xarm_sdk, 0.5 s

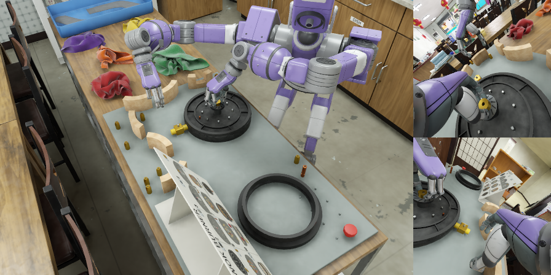R 481 -451 144, 0 0 -100, 71 71 0, 68, tips 15 5 124, 24 88 126, 6 88 125, -10 40 66. L 368 -255 103, -1 1 -100, -73 69 1, 19, tips 14 -30 124, 23 -64 124, 6 -63 124, -10 -40 62. Base. Camera 1281 175 967, -61 -32 -73, -43 90 -4
right.set_servo_cartesian([481.2, -451.4, 144.0, -179.8, -0.1, 135.0])
right.set_gripper_position(600)
right.move_thumb(14.9, 5.2, 124.2)
right.move_index(23.5, 88.1, 125.7)
right.move_middle(6.4, 87.9, 124.8)
right.move_ring(-10.3, 40.3, 65.5)
left.set_servo_cartesian([368.4, -254.8, 103.2, 179.3, 0.0, -133.5])
left.set_gripper_position(169)
left.move_thumb(13.5, -29.7, 123.6)
left.move_index(23.5, -64.1, 124.2)
left.move_middle(5.9, -63.4, 123.6)
left.move_ring(-10.1, -40.3, 62.2)
base.move(0.0, 0.0, 0.0)

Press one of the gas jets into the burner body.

right.set_servo_cartesian([481.4, -451.7, 143.6, -179.8, -0.1, 135.0])
right.set_gripper_position(602)
right.move_thumb(15.0, 5.9, 124.2)
right.move_index(23.5, 88.3, 125.7)
right.move_middle(6.3, 87.6, 124.8)
right.move_ring(-10.4, 40.6, 64.9)
left.set_servo_cartesian([368.5, -256.6, 104.3, 179.2, -0.1, -175.8])
left.set_gripper_position(36)
left.move_thumb(18.6, -59.4, 111.6)
left.move_index(21.7, -50.5, 120.2)
left.move_middle(6.0, -51.0, 118.8)
left.move_ring(-10.1, -41.5, 56.5)
